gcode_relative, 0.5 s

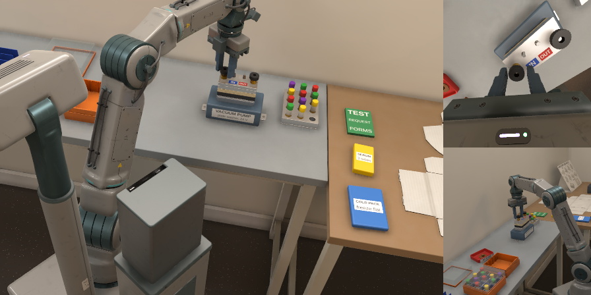R 150 -507 150, -1 1 -100, -100 3 1, 34. Base. Camera -530 353 931, 43 -56 -70, -73 -67 9

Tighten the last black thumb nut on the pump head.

G91 G1 X0.3 Y0.4 Z0.4 A-0.1 B-0.4 C64.1 S34.1
